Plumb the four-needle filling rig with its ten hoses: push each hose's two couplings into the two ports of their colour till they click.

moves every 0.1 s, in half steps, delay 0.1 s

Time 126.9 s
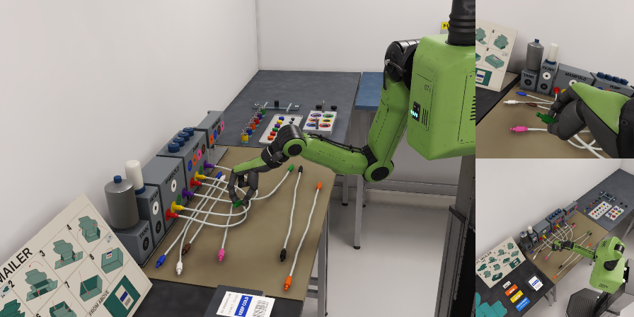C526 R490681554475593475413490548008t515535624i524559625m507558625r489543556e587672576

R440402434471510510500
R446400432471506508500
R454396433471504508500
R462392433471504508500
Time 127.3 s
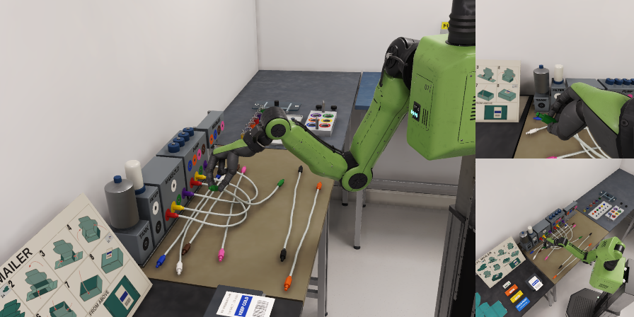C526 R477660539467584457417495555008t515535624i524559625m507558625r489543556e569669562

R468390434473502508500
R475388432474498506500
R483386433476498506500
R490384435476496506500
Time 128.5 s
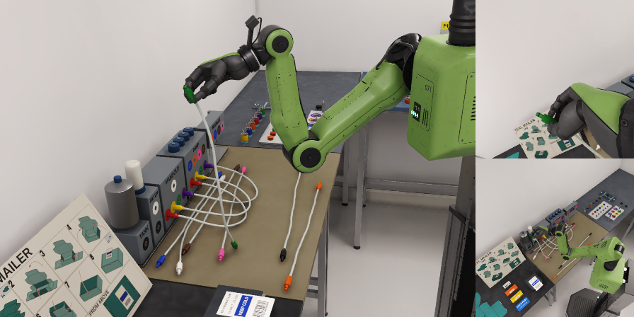C526 R473592518446543428425515565008t515536624i524559625m507558625r489543556e534640540

R524540626496540504500
R520552620500538498500
R508566611505536488500
R493580602509530481500
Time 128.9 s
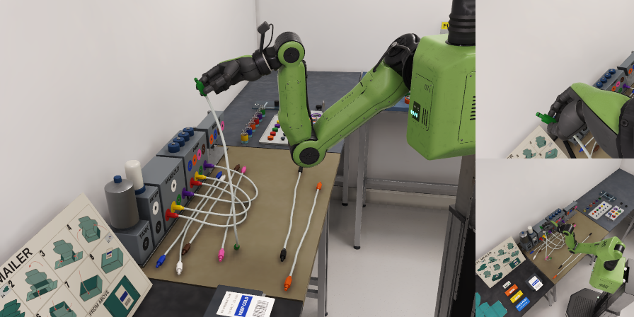C526 R477600546426538445447517583008t515536624i524559625m507558625r489543556e540649564

R478590593510526473500
R470598582510522467500
R473602578511520463500
R479604577511518463500
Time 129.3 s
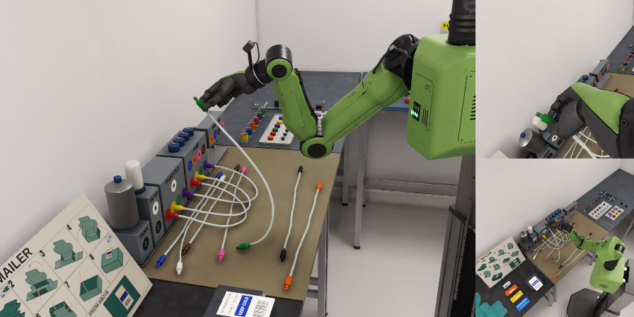C526 R473619566425555463468519593008t515536624i524559625m507558625r489543556e549652581

R487604579510518465500
R494604582508518464500
R504600586508520464500
R512598587508520464500
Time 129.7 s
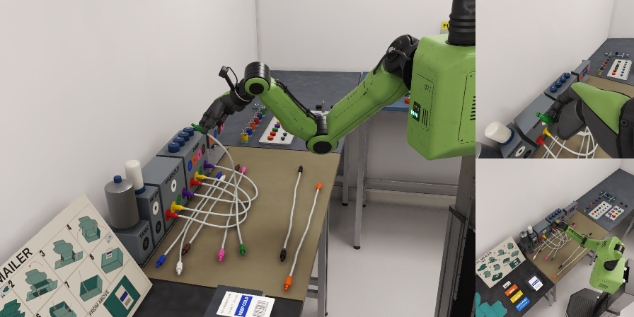C526 R470642583439576477486518597008t515536624i524559625m507558625r489543556e554652589

R520594588508520466500
R530592590510520467500
R538586593510520469500
R544582593510520469500
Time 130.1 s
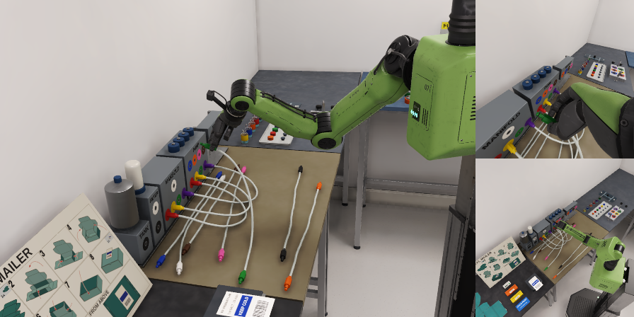C526 R475663602458590490504513599008t515536624i524559625m507558625r489543556e558651595

R552576594510520469500
R558572594510520469500
R566566593510520471500
R570558591510520471500
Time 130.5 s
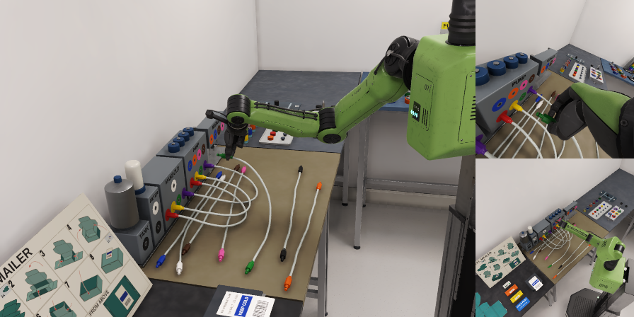C526 R486680623479598500521504598008t515536624i524559625m507558625r489543556e563650602

R565546579508518474500
R550530558505514482500
R532516532505508490500
R515506513
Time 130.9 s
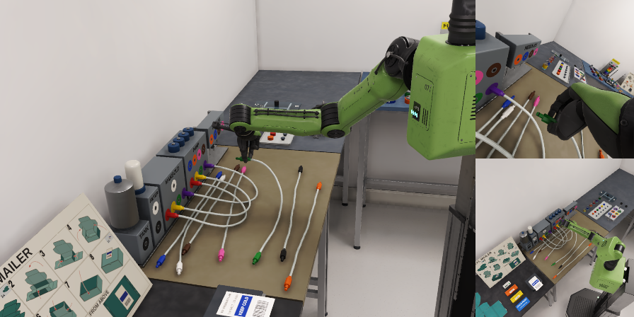C526 R499691639497600507533494594008t515536624i524559625m507558625r489543556e566648606

R504500502500500498500
hold
hold
B503500499
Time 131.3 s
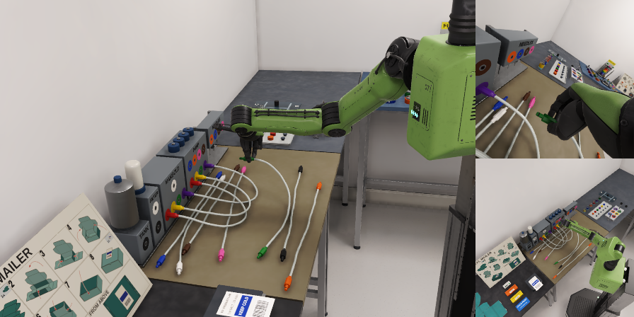C526 R501692641500600508534492594008t515536624i524559625m507558625r489543556e567648607

B514500498
B529500495
B542500495
B548500495
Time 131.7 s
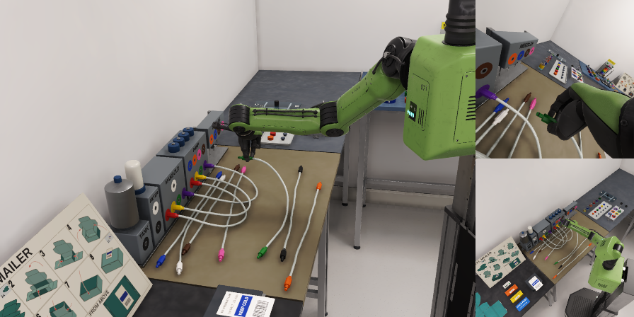C526 R498691642499600508535493593008t515536624i524559625m507558625r489543556e562648607

B545500495
B534500495
B517500497
hold
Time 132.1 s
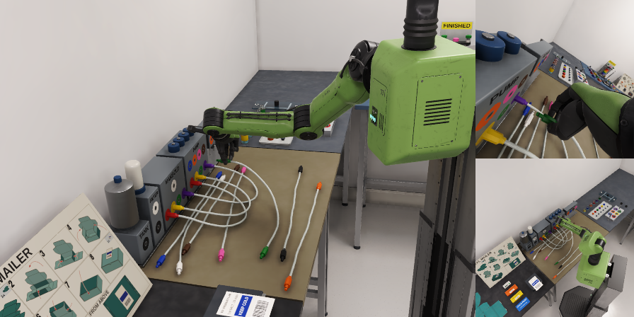C526 R480692641500600508537492593008t515536624i524559625m507558625r489543556e546648605

hold
hold
hold
hold
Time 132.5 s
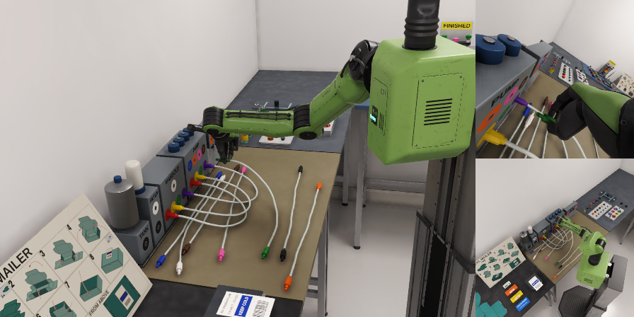C526 R481691641500600508537493593008t515536624i524559625m507558625r489543556e545648605

hold
hold
hold
hold
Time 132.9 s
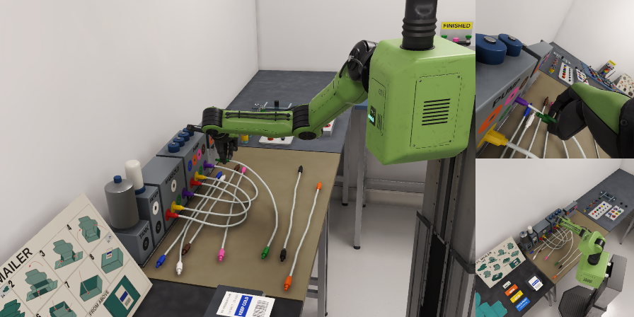C526 R480692641500600508537493593008t515536624i524559625m507558625r489543556e545648605

hold
R484522505496498504500
R469544512493494508500
R459556513491494511500
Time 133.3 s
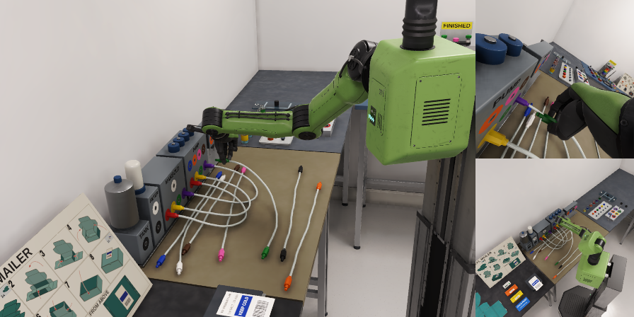C526 R479693641499600507536494593008t515536624i524559625m507558625r489543556e544648604

R455552511491494511500
R457536509491496509500
R463514512492498505500
R471504508492498503500
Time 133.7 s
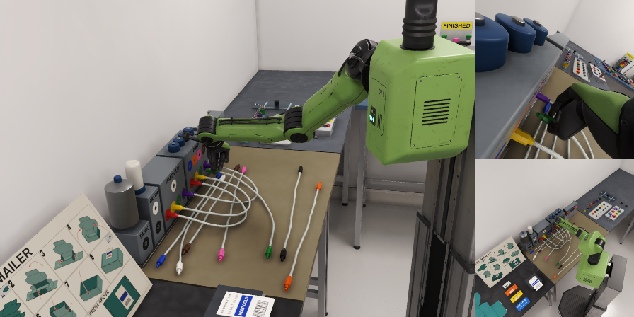C526 R470704644491600500533503594008t515536624i524559625m507558625r489543556e538648600

R478500506494498502500
hold
hold
hold
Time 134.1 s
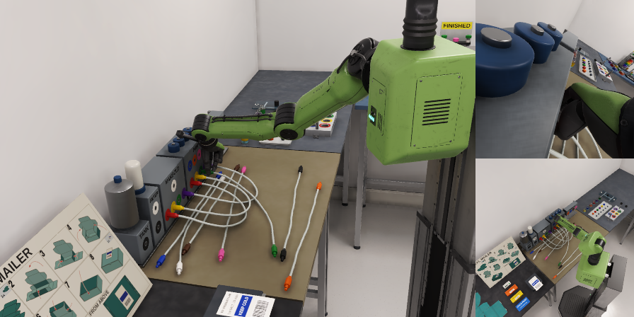C526 R465704645490599495532508594008t515536624i524559625m507558625r489543556e532644598

R488496501498500502500
R482494501498500504500
R482494501
R490496499500500502500
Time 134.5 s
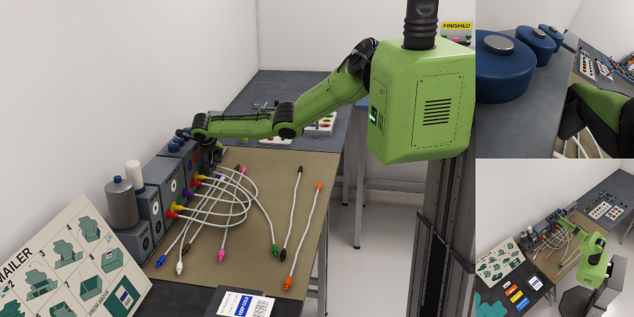C526 R464704645489599494532509594008t515536624i524560625m507557625r489543556e530643598

hold
hold
R482496499500498504500t503528487i497485494m499486493
R472496500497498508500t506542475i495477490m498478488r500500501
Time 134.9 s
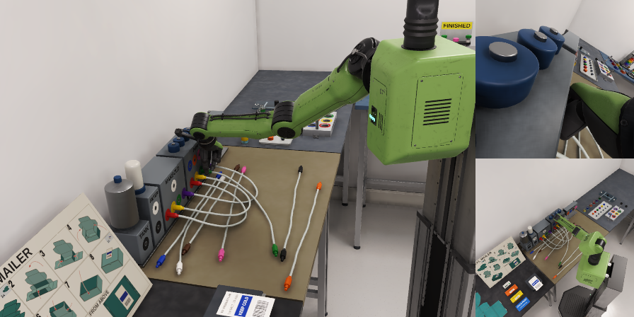C526 R464704645489599494533509594008t515536624i524560625m507557625r489543556e530643598

R462494499497498510500t508547468i495474487m497475485
R456492497497496512500t509547468m498475484
R460492493t509547468i493473487m498474484r500500499
Ri495472486
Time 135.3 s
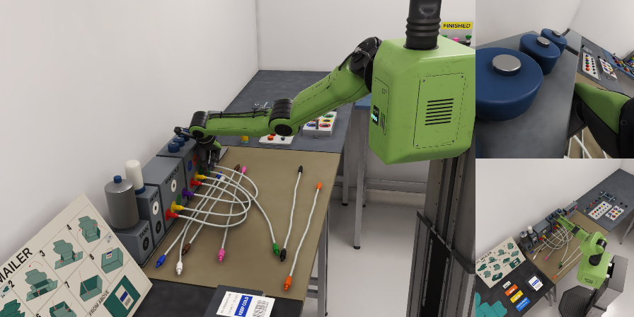C526 R462704646487599492533512594006t513537623i524560625m505558625r489543557e527641597

Rt510547468m499473484
R466492494
R466494494t510546470
R474494496502496504500t508536480i497479491m500480489r501499502
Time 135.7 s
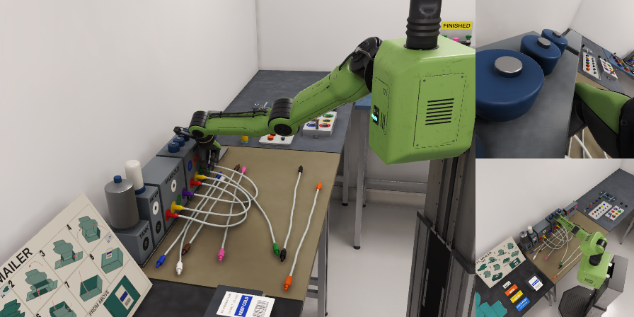C526 R462704646486599491533513594006t513538623i523561626m505559625r489543556e527640597

R484496497502498500500t504510496i499494497m501496497r501499505
R492498499500498498500t502491501i500505500m501507500r500498509
R500500502500498496500t502487502i499506500m501508500r500498508
R500498502t502486502i500505500m501508501r500499505
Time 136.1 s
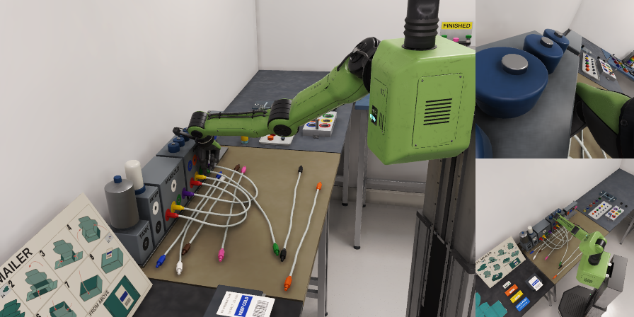C526 R462704645488599492533512594010t513537623i524563625m505561625r490541561e527641597

R504500502t501493501m502504500
R506500504502502500500t500499500i500501500m501501500
R506496504i500499500
R506478504502502498500i500499500
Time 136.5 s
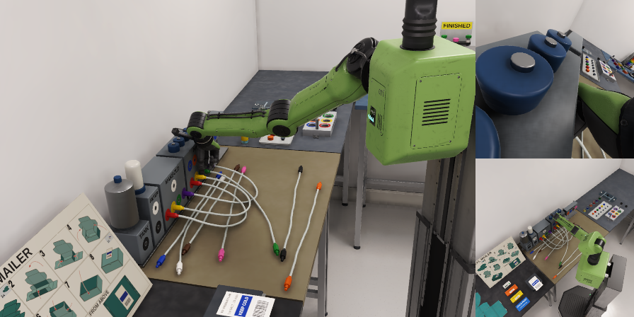C526 R462703645489599492532511594027t515525625i524568625m507567625r490540566e527641597

R508458503504500494500
R522442496509500493500
R535438486513496491500m500499500
R536456474517478491500
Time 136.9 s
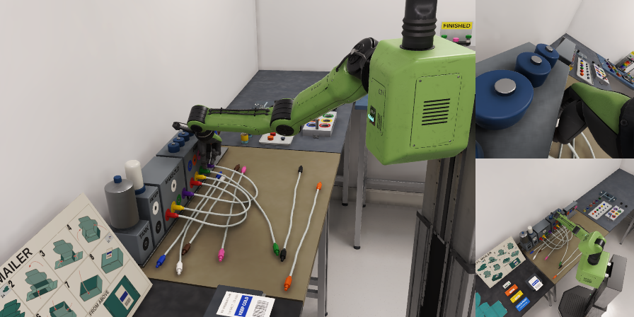C526 R465696646492600496534506594027t515526625i524567625m507568625r490540566e531642600

R529480462517458493500
R523498451516450495500
R522506445512448497500
R522510435510446497500
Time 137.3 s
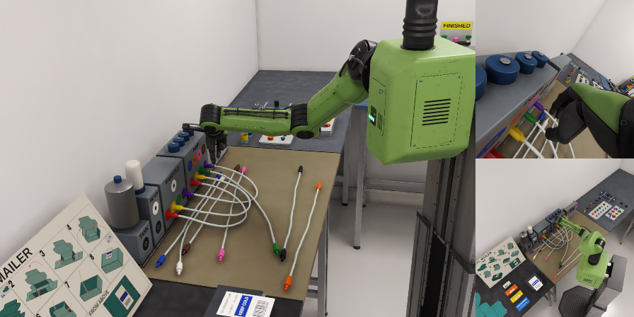C526 R472690640496600507509493599026t515526625i524567625m507567625r490540566e546648605

R527512428508444495500
R532516420506444494500
R534520416502446494500
R538524412500446494500
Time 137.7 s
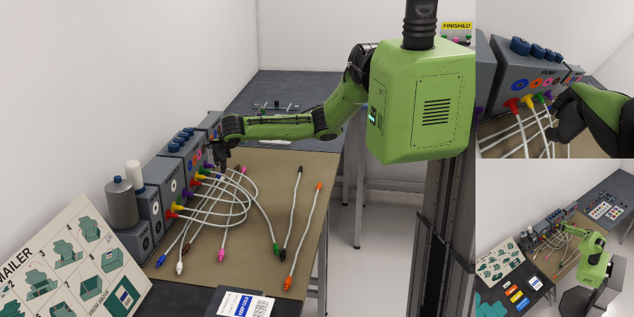C526 R478692625495599513469486594026t515526625i524567625m507567625r490540566e562651609

R542528409498446494500
R549528405496446496500
R551528401494444498500
R557526400492444497500
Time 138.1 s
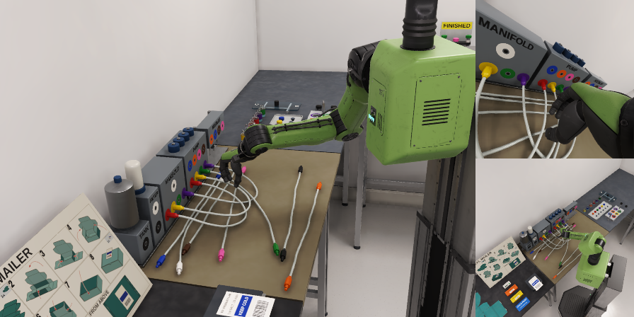C526 R487697607495599511434488574026t515526625i524567625m507567625r490540566e576653610

R561522398492446499500
R565516398490448501500
R567508402490450503500
R555502422492462503500
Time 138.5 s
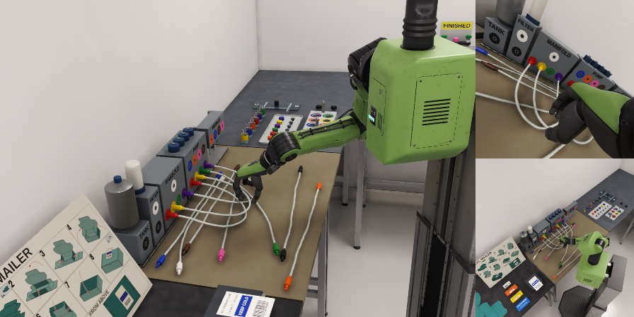C526 R499701586492600503410492543026t515526625i524567625m507567625r490540566e592652609

R540500447494474504500
R520500471
hold
R502502498498500500500
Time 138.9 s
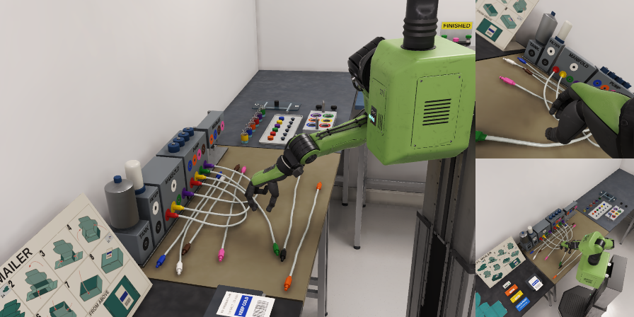C526 R508701574490599497403491524026t515526625i524567625m507567625r490540566e601651608

hold
hold
B499500501
B493500510
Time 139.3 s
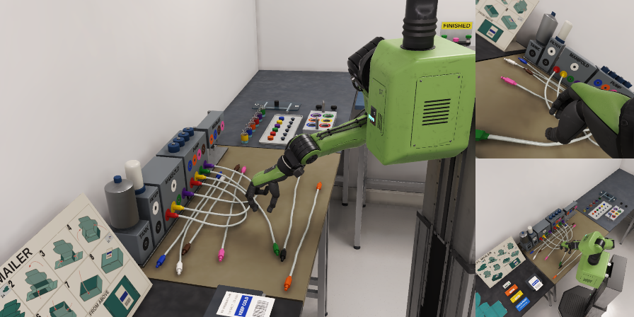C526 R508701574490599496403491524026t515526625i524567625m507567625r490540566e601651608

B483500527
B472499545
R504498498 B464498558
B460498563
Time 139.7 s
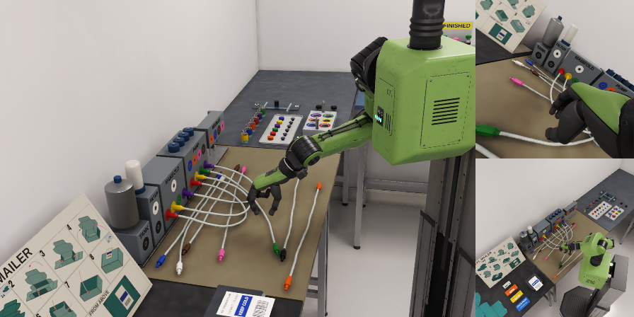C526 R510701568490599496402491517026t515526625i524567625m507567625r490540566e601651608

B461498560
B467498552
B477499537
B489500517
